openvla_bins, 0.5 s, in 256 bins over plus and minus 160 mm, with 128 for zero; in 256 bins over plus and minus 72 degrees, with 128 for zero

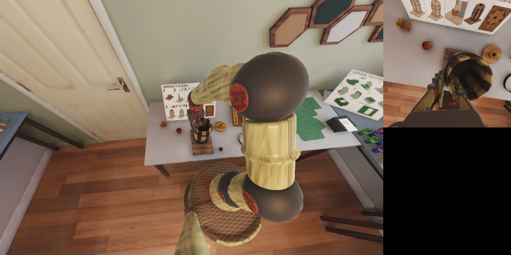R 23 -3 849, 0 50 87, 95 -27 15, 16. Base. Camera 942, 0 -50 -87

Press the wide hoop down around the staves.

129 137 139 129 128 127 28 128 128 128
